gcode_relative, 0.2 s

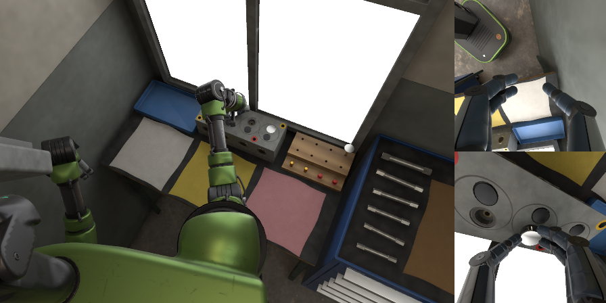R 681 -249 128, 27 4 -96, 0 100 4, 25, tips 0 -22 145, 12 19 146, -12 21 147. L 468 269 214, 0 0 -100, 76 64 0, 40, tips 0 29 146, 12 -28 147, -12 -28 147. Base. Camera -28 -263 1247, 44 4 -90, -6 -100 -7

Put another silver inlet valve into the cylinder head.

T1 G91 G1 X0.0 Y0.0 Z0.0 A0.0 B0.0 C0.0 S10.4
T1 M100 (thumb) 0.0 -5.9 1.7
T1 M100 (index) 0.0 4.3 1.3
T1 M100 (middle) 0.0 5.6 2.3
T2 G91 G1 X0.0 Y0.0 Z0.0 A0.0 B0.0 C0.0 S39.8
